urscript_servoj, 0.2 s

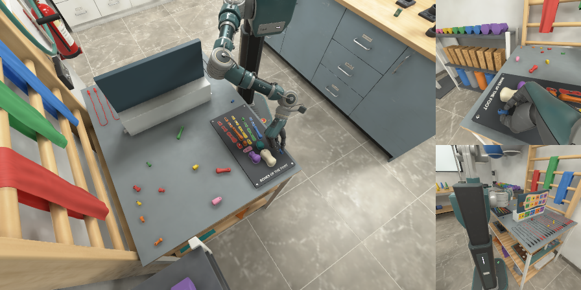R joints 84 25 -106 87 33 -82 160, 686 -81 846, 58 21 -79, 35 -94 1, 2, tips 16 33 125, 16 57 126, 7 44 68, -10 42 60, -22 40 55. Torso joints 638. Base. Camera 1076 -414 1692, -48 7 -88, 18 98 -2
servoj([1.4582, 0.4324, -1.8490, 1.5259, 0.5732, -1.4336, 2.7857])
rq_move(249)
set_thumb([0.016, 0.033, 0.125])
set_index([0.016, 0.057, 0.126])
set_middle([0.007, 0.044, 0.068])
set_ring([-0.010, 0.042, 0.060])
set_little([-0.022, 0.040, 0.055])
set_torso([0.638])
set_base([0.000, 0.000, 0.0000])

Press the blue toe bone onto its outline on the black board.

servoj([1.4567, 0.4363, -1.8490, 1.5244, 0.5712, -1.4295, 2.7837])
rq_move(255)
set_thumb([0.017, 0.040, 0.123])
set_index([0.017, 0.050, 0.124])
set_little([-0.021, 0.040, 0.055])
set_base([0.000, 0.000, 0.0001])
